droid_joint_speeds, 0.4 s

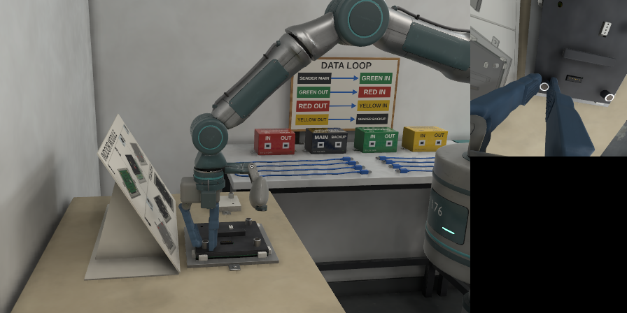R joints 1 65 69 0 46 -84, 717 -14 37, 0 -1 -100, -99 13 0, 15. Torso joints 258. Base. Camera 822 932 498, -16 -95 -27, -99 16 2

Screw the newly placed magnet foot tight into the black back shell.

[-0.02, 0.03, -0.07, -0.02, 0.05, 2.16, 0.88, 0.000, 0.000, 0.000, 0.000]
